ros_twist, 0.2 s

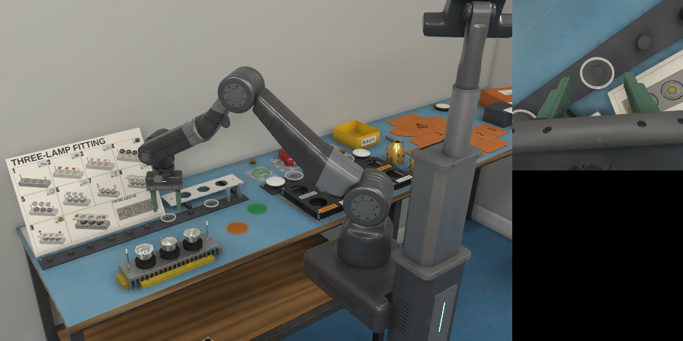R 610 330 60, 0 0 -100, 51 86 0, 63. Base. Camera -808 946 975, 74 -50 -46, -56 -83 -1

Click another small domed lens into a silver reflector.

twist: {linear: {x: 0.000, y: -0.001, z: -0.058}, angular: {x: 0.00, y: 0.00, z: 0.00}}
gripper: {position: 0.063}
cmd_vel: {linear: {x: 0.000, y: 0.000}, angular: {z: 0.00}}
